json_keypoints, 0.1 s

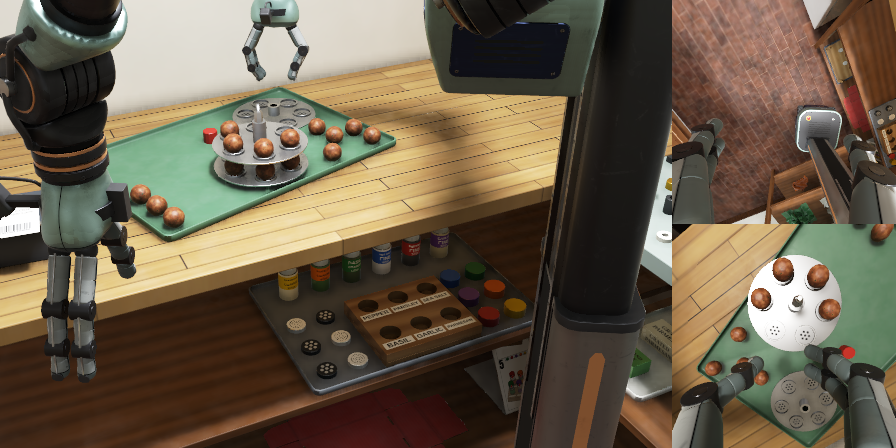R 402 -537 1039, 0 14 -99, 100 -2 0, 44, tips 0 -31 146, 12 30 147, -12 30 147. L 419 365 1153, 0 0 -100, 0 -100 0, 126, tips 0 75 145, 12 -74 147, -12 -74 147. Base. Camera 143 951 1620, 8 -85 -52, -100 -9 -1
{"right": {"points": [401.6, -553.9, 1157.6, 369.8, -536.8, 1038.8, 433.3, -538.0, 1038.6], "thumb": [0.0, -30.8, 145.9], "index": [11.5, 30.0, 146.8], "middle": [-11.5, 29.6, 147.0]}, "left": {"points": [418.9, 365.3, 1272.9, 418.6, 292.2, 1153.0, 418.7, 438.3, 1152.9], "thumb": [0.0, 75.1, 145.4], "index": [11.5, -74.1, 146.5], "middle": [-11.5, -74.1, 146.5]}, "base": [0.0, 0.0, 0.000]}

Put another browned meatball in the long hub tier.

{"right": {"points": [394.6, -567.2, 1142.0, 369.6, -545.6, 1022.3, 426.6, -573.6, 1022.2], "thumb": [0.0, -30.9, 145.8], "index": [11.5, 30.0, 146.7], "middle": [-11.5, 29.7, 146.9]}, "left": {"points": [418.6, 365.8, 1272.9, 418.5, 292.6, 1153.0, 418.5, 438.7, 1152.8]}}
